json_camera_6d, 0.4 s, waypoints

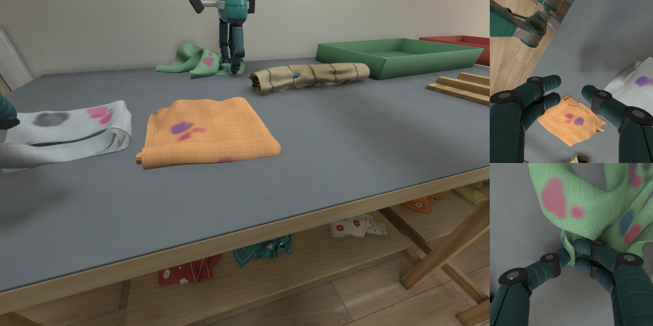R -28 -231 479, -3 74 67, -33 -64 69, 1, tips 0 -8 143, 12 9 145, -12 10 145. L -162 -31 115, 28 77 57, -74 -21 64, 24, tips 0 21 146, 12 -20 147, -12 -20 146. Base. Head -15 38. Camera 130, 0 -79 -62
{"right": {"position": [-0.028, -0.231, 0.479], "rotation": [-0.944, 0.202, -0.260, -0.328, -0.642, 0.693], "gripper": 0.001, "thumb": [0.000, -0.008, 0.143], "index": [0.012, 0.009, 0.145], "middle": [-0.012, 0.010, 0.145]}, "left": {"position": [-0.162, -0.031, 0.115], "rotation": [-0.610, 0.604, -0.512, -0.741, -0.207, 0.639], "gripper": 0.024, "thumb": [0.000, 0.021, 0.146], "index": [0.012, -0.020, 0.147], "middle": [-0.012, -0.020, 0.146]}, "base": [0.000, 0.000, 0.000], "head": [-0.264, 0.663]}

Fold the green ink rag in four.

{"right": {"position": [-0.029, -0.232, 0.477], "rotation": [-0.944, 0.198, -0.263, -0.328, -0.651, 0.685], "gripper": 0.000, "thumb": [0.000, 0.006, 0.136], "index": [0.012, -0.004, 0.140], "middle": [-0.012, -0.003, 0.140]}, "left": {"position": [-0.162, -0.031, 0.115], "rotation": [-0.610, 0.604, -0.513, -0.741, -0.207, 0.639], "gripper": 0.024, "thumb": [0.000, 0.021, 0.146], "index": [0.012, -0.021, 0.147], "middle": [-0.012, -0.020, 0.146]}, "base": [0.000, 0.000, 0.000], "head": [-0.264, 0.662]}
